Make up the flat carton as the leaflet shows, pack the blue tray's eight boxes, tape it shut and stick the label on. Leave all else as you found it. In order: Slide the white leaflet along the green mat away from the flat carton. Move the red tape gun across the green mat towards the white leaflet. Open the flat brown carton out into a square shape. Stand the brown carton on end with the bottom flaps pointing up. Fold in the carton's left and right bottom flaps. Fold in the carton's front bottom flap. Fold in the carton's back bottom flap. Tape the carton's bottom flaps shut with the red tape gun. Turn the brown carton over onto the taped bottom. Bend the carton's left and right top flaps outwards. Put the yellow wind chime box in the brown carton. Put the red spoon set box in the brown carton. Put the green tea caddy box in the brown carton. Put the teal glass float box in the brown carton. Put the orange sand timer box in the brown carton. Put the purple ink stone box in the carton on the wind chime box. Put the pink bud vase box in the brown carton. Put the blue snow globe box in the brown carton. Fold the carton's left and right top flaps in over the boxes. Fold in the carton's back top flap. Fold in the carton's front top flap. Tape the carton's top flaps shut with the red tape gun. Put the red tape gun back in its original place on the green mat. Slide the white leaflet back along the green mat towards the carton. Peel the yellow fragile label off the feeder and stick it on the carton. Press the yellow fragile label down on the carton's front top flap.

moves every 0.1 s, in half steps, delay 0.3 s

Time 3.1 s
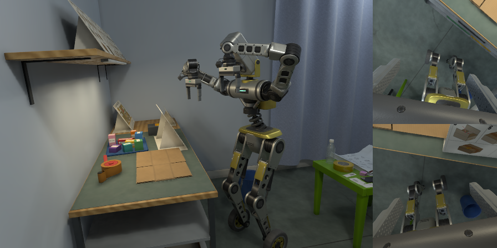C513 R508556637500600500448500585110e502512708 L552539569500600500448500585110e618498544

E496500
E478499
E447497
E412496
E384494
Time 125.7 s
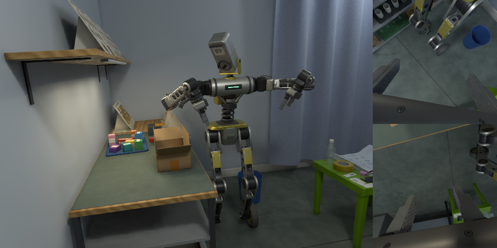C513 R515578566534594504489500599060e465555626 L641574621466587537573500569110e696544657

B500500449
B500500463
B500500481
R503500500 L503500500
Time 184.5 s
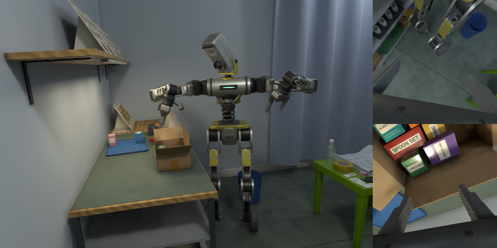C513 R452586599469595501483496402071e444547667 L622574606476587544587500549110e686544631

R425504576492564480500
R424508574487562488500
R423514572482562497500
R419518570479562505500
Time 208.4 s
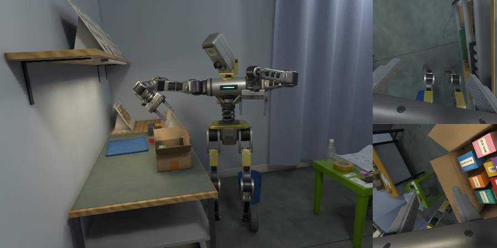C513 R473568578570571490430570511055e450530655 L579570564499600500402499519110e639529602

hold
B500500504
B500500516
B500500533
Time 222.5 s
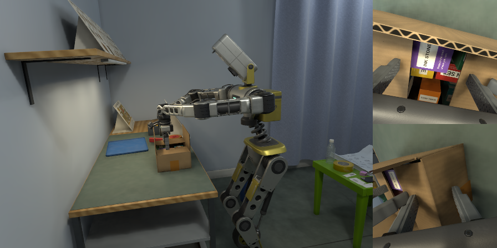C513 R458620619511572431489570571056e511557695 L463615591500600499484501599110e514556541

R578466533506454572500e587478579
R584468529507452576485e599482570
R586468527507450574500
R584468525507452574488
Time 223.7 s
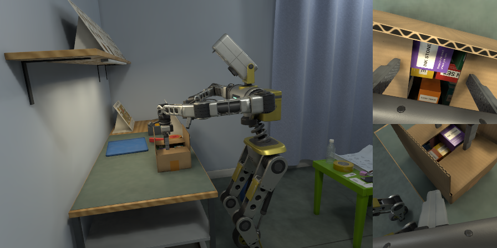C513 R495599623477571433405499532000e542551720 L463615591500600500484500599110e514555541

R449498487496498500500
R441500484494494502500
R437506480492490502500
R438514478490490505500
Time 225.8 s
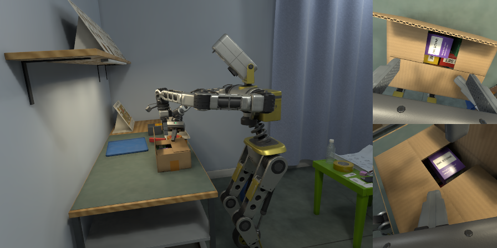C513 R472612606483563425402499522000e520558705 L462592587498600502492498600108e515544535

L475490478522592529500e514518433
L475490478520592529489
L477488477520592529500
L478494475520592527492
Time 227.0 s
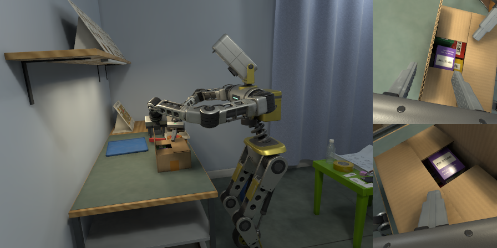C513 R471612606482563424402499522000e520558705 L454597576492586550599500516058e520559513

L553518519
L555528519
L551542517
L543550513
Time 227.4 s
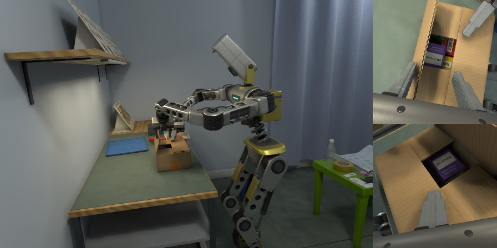C513 R471612606482563424402499522000e520558705 L463598578490587549598501517059e524561506

L533556510
L522554507
L516546505
L512538505
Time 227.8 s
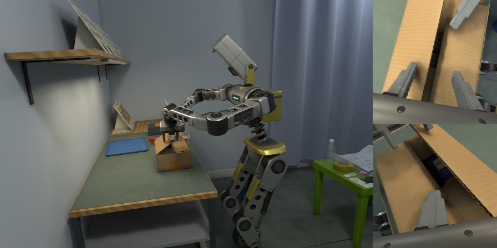C513 R472612606482563424402499522000e520558705 L472606580490586549599501517058e527566502

L508526503
hold
hold
hold
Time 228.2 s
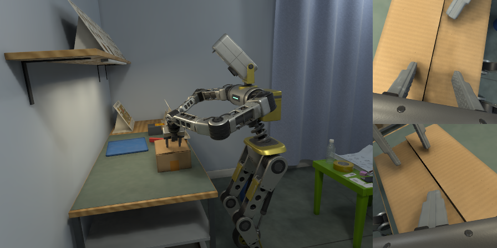C513 R471612606482563424403499522000e520558705 L474613581491586550599501517058e529569502

R502482532
R500452560504502496511
R487446579506520496500
R479472585510540493519
R472500592513558491500
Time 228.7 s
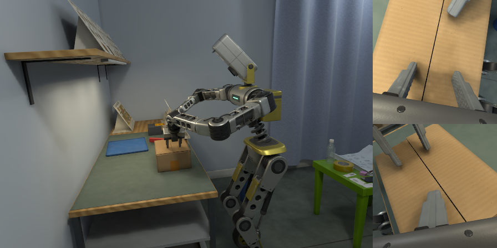C513 R472610610483564425403500522000e524556709 L474613581491586550599501517058e529569501

R466518596515570489517
R464528600515578487500
R464530604515582485504
R465530606513582483500e502494504
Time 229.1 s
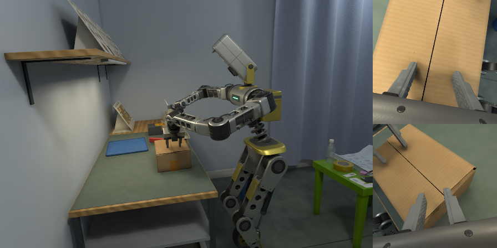C513 R467605628464571439415502552042e534552716 L474612581491586550599500517058e529569502

R467528606509582481500
R470528604505582480500
R474530604503582478500
R476530604503582478500
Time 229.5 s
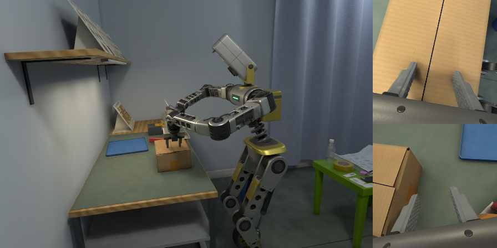C513 R459611650447581474458502591050e536551717 L474612581491586550599500517058e529569502

R478528598503578480500
R488518563501552486500
R496506524
hold
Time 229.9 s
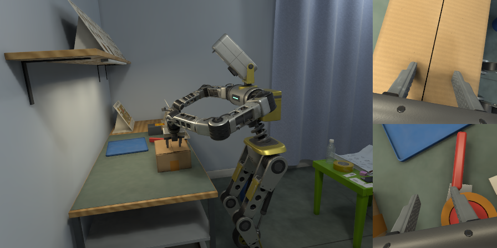C513 R454617672455589507517501599050e531552714 L474612581491586550599500517058e529569502

hold
hold
hold
hold
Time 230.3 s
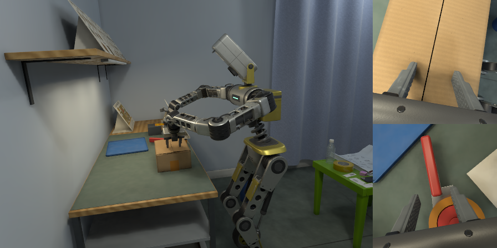C513 R452619678460591513532500595050e530553713 L474612581491586550599500517058e529569502

R498502498
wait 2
R500500500
hold
R494512502 L498510500496500498509
R484538505e485502491 L494508500492500499500
R476558507 L488506499488500497514
R473560510 L484504499488500497500
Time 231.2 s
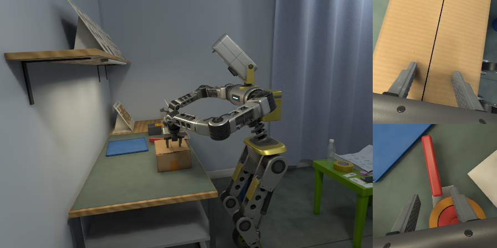C513 R452619678460591513532500595050e530553713 L474612581491586550599500517058e528569502

R477554509500502500500 L486508499490498499500
R482542507 L490512499494498500500
R486534503 L494516498e496496504
R486530505 L494520498498500500500
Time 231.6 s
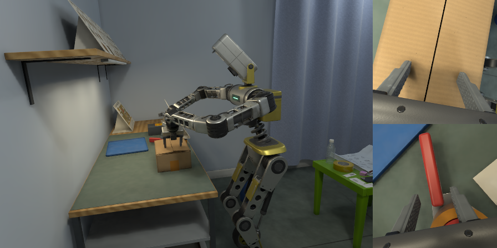C513 R448630680460591513532500595050e525556709 L472612581493590544599500516076e526567505

R488524503500498500460 L494520498
R494514502500500500460
R498504500500500500461
hold
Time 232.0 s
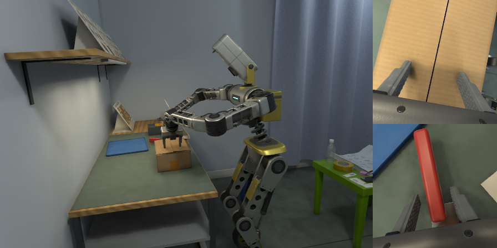C513 R445637680460591514533500595050e522558707 L472613581493590542599500516076e525566506

R498480500
R498436500
R496394498
R500378498e515456517
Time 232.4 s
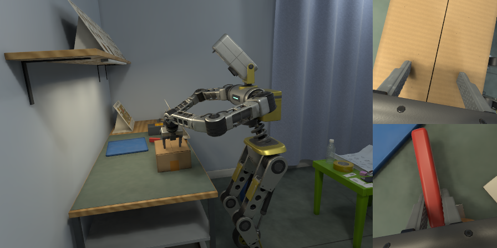C513 R444638681460591514532500595022e523558707 L472613581493590542599500516076e525566505

R500392496497502510500
R499420488490504537500
R501448484483506555500
R503464482482506561500
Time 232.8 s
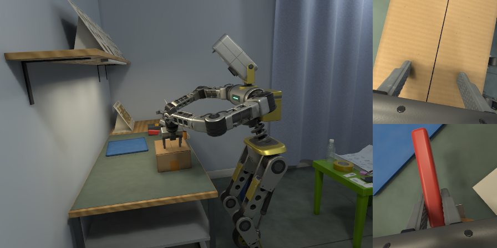C513 R444617680458590513532501595022e527551712 L472613581493590542599500516076e525566506

R503470482482506561500
R505472482482506559500
R507472484484504557500
R507474484486504557500
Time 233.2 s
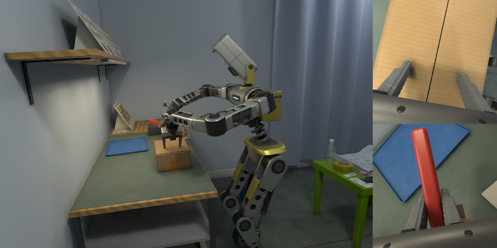C513 R445607678430571508532521592022e538552718 L472613581493590542599500516076e525566506

R507472484486506559500
R509468481486506563500
R513464483486506567500e469528484
R517460483485506577500
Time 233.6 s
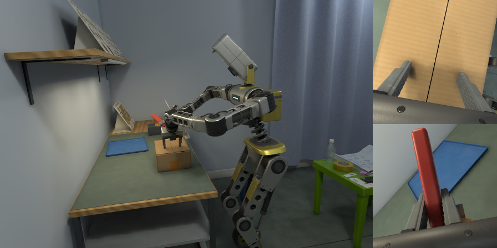C513 R447601674405531504519547586022e544557720 L472613581493590542599500516076e525566506

R519458481485506577500
R515478485489502547500
R506490494495500516500
hold
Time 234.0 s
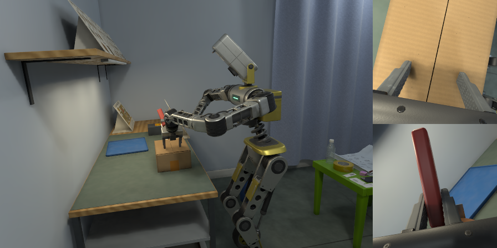C513 R450593671402480509494560580022e535566715 L472613581493590542599500516076e525566505

hold
hold
Le496482500
Le494458496
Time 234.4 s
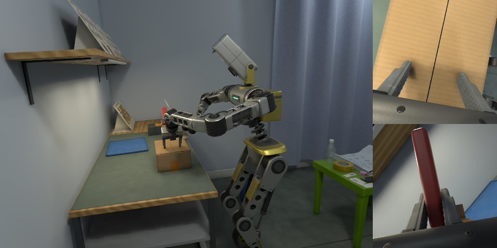C513 R452591669406467510487562578022e534567714 L472613581493590542599500516076e525566505

Le492454501
Le492458504
Le492454506
Le493452508
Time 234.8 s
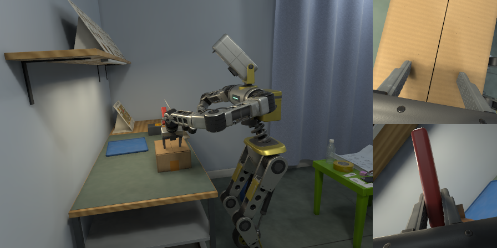C513 R451591669406467510487561578022e534567714 L472613581493590542599500516076e525559505

Re496498498 Le495464508
hold
R498500500
hold
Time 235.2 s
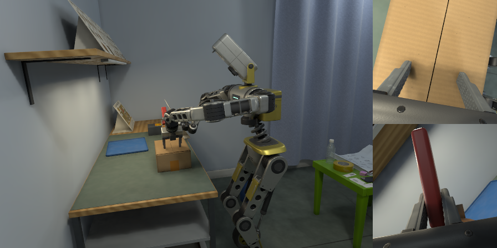C513 R451591669406467510487561578022e533567713 L472613581493590542599500517076e524550506

hold
R498498498
R503498492500504502500
R509498483498506504500
R509500477
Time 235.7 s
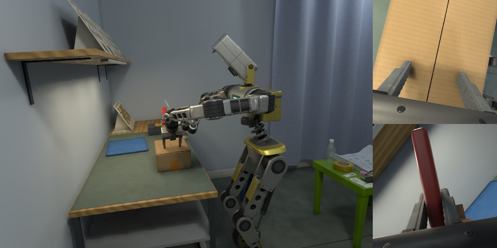C513 R452591669406467510487561578022e533567714 L472613581493590542599500517076e524549506

R504500476498502502500
R501500480
R499500484
hold
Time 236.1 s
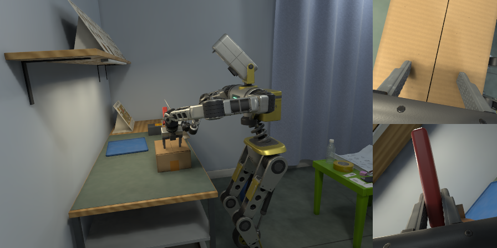C513 R453591666407465513488561578022e531569711 L472613581493590542599500517076e523549506

R499498492
R500486494
R499472492496498498500
R498462492
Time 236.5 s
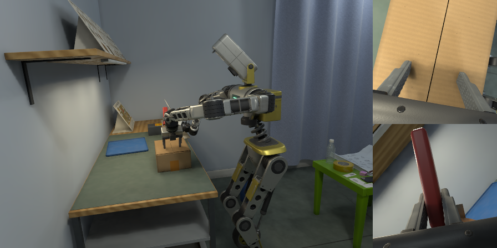C513 R454591664408464513488560579022e530570711 L472613581493590542599500517076e523549506

R500462494496498500500
R500462494
R498462494498500500500
R498452494502500500500
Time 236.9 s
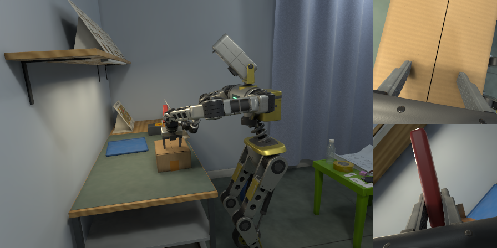C513 R454585663407465513488559580022e532567712 L472613581493590542599500517076e524549506

R499446490506500502500
R502448474514498503500
R503458456520500503500
R505480448518500503500e471500482
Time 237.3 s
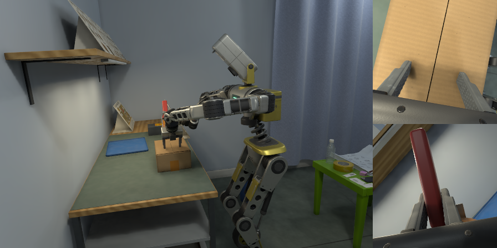C513 R454576662407464512488557581022e534564714 L472613581493590542599500517076e523549506

R505500448514500503500
R503502456512500503500
R502498462512500501500
R503494460514500501500
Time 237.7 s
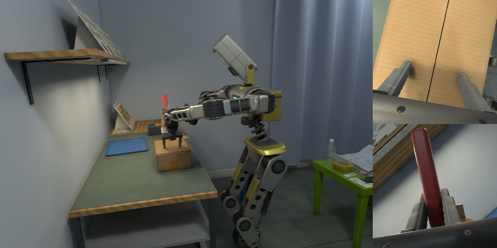C513 R455570653408461507487546588022e529564711 L472613581493590542599500516076e523549506

R505494456516500501500
R502496470
R499502488
hold
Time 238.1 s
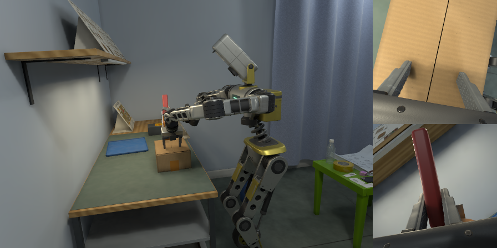C513 R457568645409459504486540591022e524566707 L472613581493590542599500516076e523549506

hold
R499496484512500501500 L499472482
R502488470522500503500 L500430468
R503484460526500504500 L504400462502494502500e526450464
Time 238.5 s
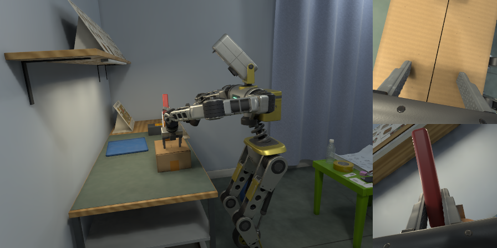C513 R457567642409459503486538592022e523567706 L472613581493590542599500516076e523549506

R505486458526500504500 L510398463506486504500e533450458
R507486451530500504500 L512400463510476505500e545454449
R508484441536500504500e475490480 L514402463514468507500e553464443
R510486435538500504500e472488476 L516402461516464507500e559468444
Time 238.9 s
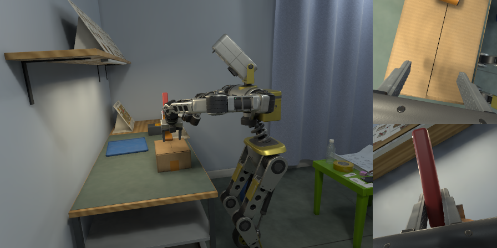C513 R458564635410457497485524596022e520566704 L473596574490590543598501521076e529541498

R510490433538498506500e472490472 L516404461516464507500e561466450
R508496433538498506500e474494472 L514404461516464507500e560468458
R508500435538500504500e474494470 L514402461516466507500e560472462
R508506435538500504500e474494466 L515402459516466507500e558476466
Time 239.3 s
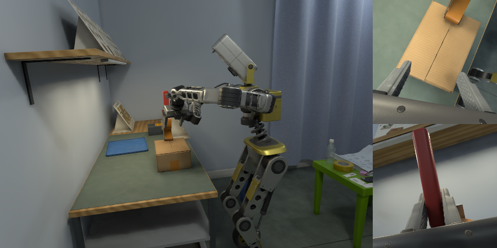C513 R460560622412455486485499599022e515564698 L476575565473583548589503545076e541533487

R510510433538500506500e474494464 L516410463516466507500e554480473
R510516433538500506500e474494462 L509444477510478505500
R508522431538500504500e473496458 L501480492
R506526432538500504500e475498455
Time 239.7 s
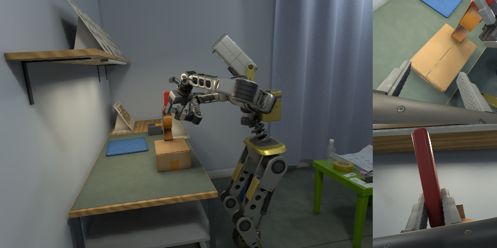C513 R462560608414457474485472595022e509563691 L480554557456575549574501567076e554528480

R508530431536500504500e475498451
R510534431532500504500e477504447
R510536429530500504500e476502443
R510538429528500502500 L498502500
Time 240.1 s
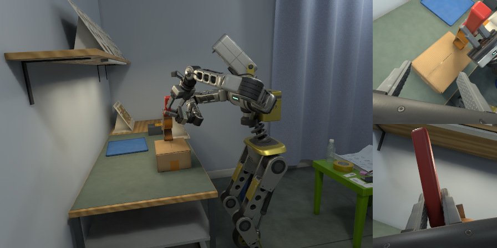C513 R464564593415462463488446583022e504562682 L480551556453574548572500569076e555527479

R509538427528500502500
R511540419526500502500e483512427
R512538411522500501500e485512419
R515526413512500499500e491516418
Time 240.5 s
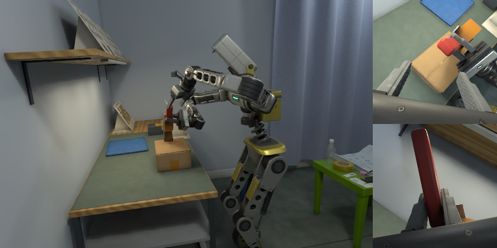C513 R466571578416470454491426567022e500562670 L480552556453574548572500569076e555527480

R513514421504500500500e497518422 L498500506500500498500
R511506427e501516428 L487502543496500494500
R509506427498498498500e506516430 L475506582489500491500
R510506429498498498500e508514433 L468508604485500489500
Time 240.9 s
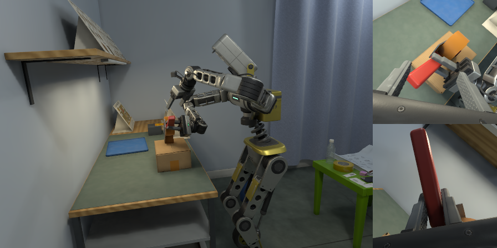C513 R469577560417475450492417555022e498564653 L480552556454574548572500569076e555527480

R511506427498500500500e512516431 L470510604487500489500
R511506425498500500500e516514431 L474516596487500489500
R511506425498500498500 L475528584487500489500
R511506427498500498500 L480544571489500489500
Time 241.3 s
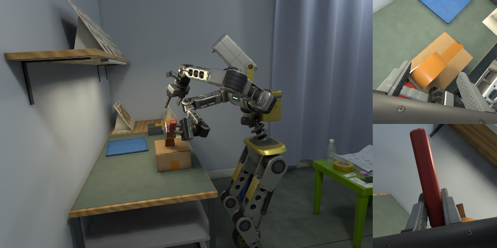C513 R472578545417476450492416553022e499566638 L474553576460582542572500569076e539519496

R510506431498500500500 L484560557491500491500
R507504449 L489578541494500494500e469518546
R504502472496500498500 L494592530494500494500e476524532
R503500482 L497604520494500494500e476534526
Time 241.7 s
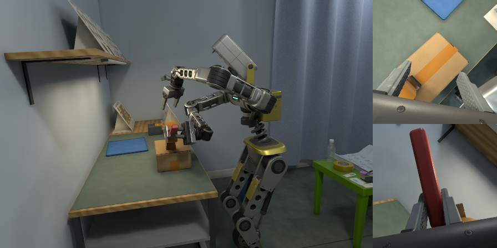C513 R474579529417477449493414551022e504569624 L469562591467588534572500569076e528518513

R503500484 L499610516494500494500e475540522
L499610512494500494500e475544524
L499610514494500494500e476546528
L499606512494500494500e480546527
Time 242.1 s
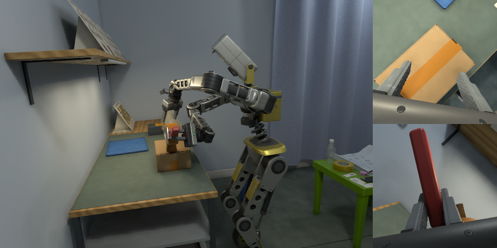C513 R475579524417477449492414551022e506570619 L468583597471591530572500569076e523525519

L499596510496500496500e482544527
L500570506
L500546502
L500536500
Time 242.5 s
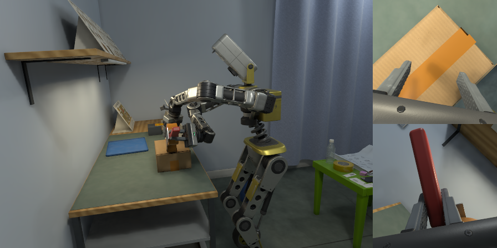C513 R475579523417477449492414551022e507570619 L468606599475593526572500569076e518535525

L500534500
L500520500
hold
hold
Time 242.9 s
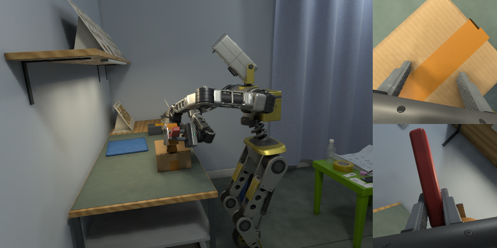C513 R475579523417477449492414551022e507570619 L468613599475593526572500569076e517539526

R499496486
R502492472e512494473
R504496466
R502506470 L500516500
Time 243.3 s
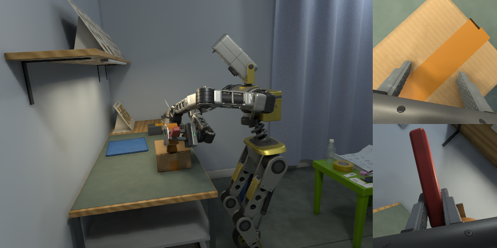C513 R475579522417477449492415551022e507570618 L468613599474593526572500569076e517539526

R501520480502500502500
R499528492506500502500
R496526506508500501500
R497516514508500501500
